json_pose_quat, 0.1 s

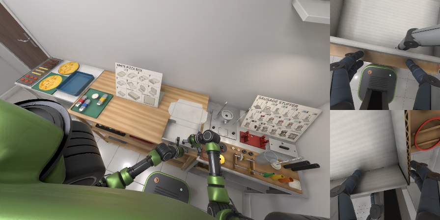R 387 -74 859, -17 1 -98, -19 -98 2, 106, tips 0 -62 145, 12 62 147, -12 62 146. L 362 16 864, 44 2 -90, 9 -100 3, 95, tips 0 57 146, 12 -55 147, -12 -57 147. Base. Camera 97 22 1737, 52 17 -84, 32 -95 0
{"right": {"position": [0.387, -0.074, 0.859], "rotation": [0.001, 0.992, -0.095, -0.087], "gripper": 0.106, "thumb": [0.000, -0.062, 0.145], "index": [0.012, 0.062, 0.147], "middle": [-0.012, 0.062, 0.146]}, "left": {"position": [0.362, 0.016, 0.864], "rotation": [0.003, 0.973, 0.049, 0.224], "gripper": 0.095, "thumb": [0.000, 0.057, 0.146], "index": [0.012, -0.055, 0.147], "middle": [-0.012, -0.057, 0.147]}, "base": [0.000, 0.000, 0.000]}

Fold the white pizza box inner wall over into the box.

{"right": {"position": [0.385, -0.076, 0.852], "rotation": [0.018, 0.991, -0.093, -0.091], "gripper": 0.102, "thumb": [0.000, -0.058, 0.147]}, "left": {"rotation": [0.002, 0.973, 0.050, 0.224], "gripper": 0.098, "index": [0.012, -0.056, 0.146]}}
